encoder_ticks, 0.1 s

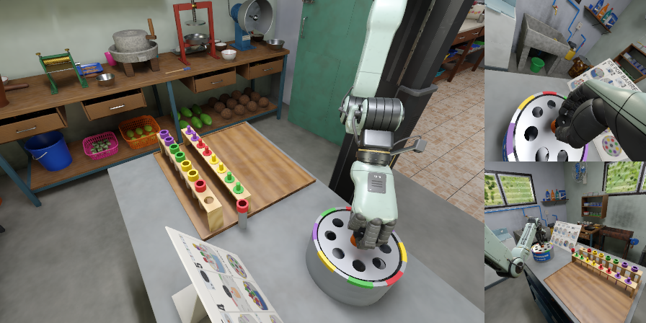R joints -45 14 109 5 -87 -7, 451 423 161, -1 0 -100, 60 80 -1, 26, tips 19 33 148, 31 77 150, 7 80 150, -13 51 68. Torso joints 773. Camera 840 594 648, -32 -69 -65, -90 43 0
1539,2211,3284,2110,1063,1967,26,19,33,148,31,77,150,7,80,150,-13,51,68,773

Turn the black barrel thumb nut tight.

1479,2205,3291,1947,1055,2193,12,22,57,141,29,65,146,7,67,145,-13,51,68,773
